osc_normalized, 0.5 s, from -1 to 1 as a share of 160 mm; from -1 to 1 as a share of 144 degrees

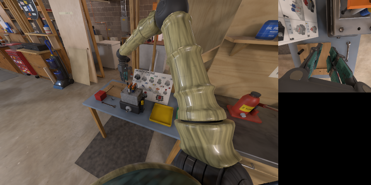R 864 -343 237, 2 0 -100, -28 96 -1, 24. Base. Head -32 38. Camera 124 -47 683, 67 -42 -62, -53 -85 0

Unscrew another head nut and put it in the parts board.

[-0.359, 0.036, 0.051, 0.000, 0.000, -0.063, 0.56, 0.000, 0.000, 0.000, 0.000, 0.000]
